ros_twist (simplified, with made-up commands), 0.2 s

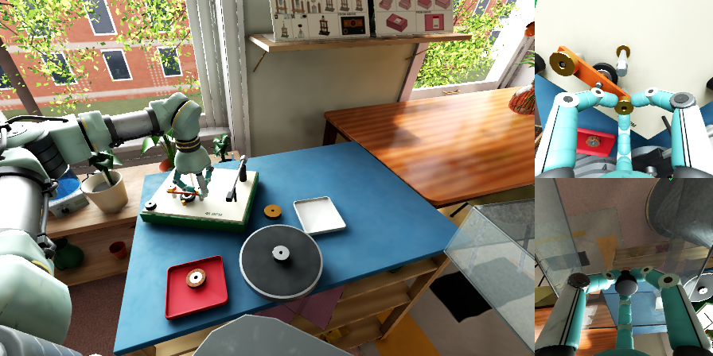R 398 -333 302, 0 0 -100, 0 100 0, 15, tips 0 -13 144, 14 10 144, -13 10 145. L 497 428 79, 0 0 -100, 100 -5 0, 21, tips 0 19 132, 15 -9 133, -16 -9 132. Base. Head 24 38. Camera 104 35 536, 72 32 -62, 41 -91 0

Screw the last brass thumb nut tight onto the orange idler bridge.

right_twist: {linear: {x: 0.000, y: 0.000, z: 0.000}, angular: {x: 0.00, y: 0.00, z: 0.00}}
right_gripper: {position: 0.041}
right_thumb: {thumb_x: 0.000, thumb_y: 0.000, thumb_z: 0.000}
right_index: {index_x: 0.000, index_y: 0.000, index_z: 0.000}
right_middle: {middle_x: 0.000, middle_y: 0.000, middle_z: 0.000}
left_twist: {linear: {x: -0.001, y: 0.001, z: -0.002}, angular: {x: -0.04, y: -0.01, z: -2.07}}
left_gripper: {position: 0.005}
left_thumb: {thumb_x: 0.000, thumb_y: -0.017, thumb_z: -0.007}
left_index: {index_x: -0.013, index_y: 0.011, index_z: -0.011}
left_middle: {middle_x: 0.020, middle_y: 0.010, middle_z: -0.012}
cmd_vel: {linear: {x: 0.000, y: 0.000}, angular: {z: 0.00}}
head: {pan: 0.00, tilt: 0.00}
